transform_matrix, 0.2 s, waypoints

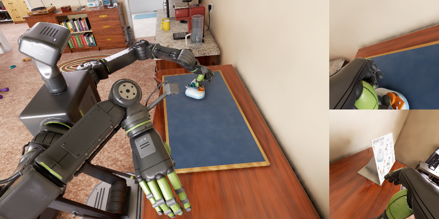R 423 -390 1217, 35 -14 -93, 14 -97 20, 96, tips 15 -12 123, 21 106 124, 4 106 125, -13 107 122, -28 104 102. L 620 232 1033, 4 1 -100, -85 -53 -4, 23, tips 15 -21 105, 17 -74 108, 6 -44 74, -10 -40 66, -21 -39 60. Base. Camera 421 -602 1619, -2 75 -66, 100 -4 -9
right matrix: 0.926 0.145 0.348 0.423 0.204 -0.969 -0.140 -0.390 0.317 0.201 -0.927 1.217; gripper: 0.096; thumb: 0.015 -0.012 0.123; index: 0.021 0.106 0.124; middle: 0.004 0.106 0.125; ring: -0.013 0.107 0.122; little: -0.028 0.104 0.102
left matrix: 0.528 -0.848 0.037 0.620 -0.849 -0.528 0.011 0.232 0.010 -0.038 -0.999 1.033; gripper: 0.023; thumb: 0.015 -0.021 0.105; index: 0.017 -0.074 0.108; middle: 0.006 -0.044 0.074; ring: -0.010 -0.040 0.066; little: -0.021 -0.039 0.060
base: 0.000 0.000 0.000

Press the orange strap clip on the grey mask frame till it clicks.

right matrix: 0.926 0.145 0.349 0.423 0.204 -0.969 -0.141 -0.391 0.317 0.202 -0.927 1.217
left matrix: 0.531 -0.847 0.029 0.617 -0.847 -0.531 0.014 0.231 0.003 -0.033 -0.999 1.011; gripper: 0.024; thumb: 0.017 -0.019 0.108; index: 0.016 -0.074 0.107; middle: 0.006 -0.044 0.072; little: -0.021 -0.040 0.059
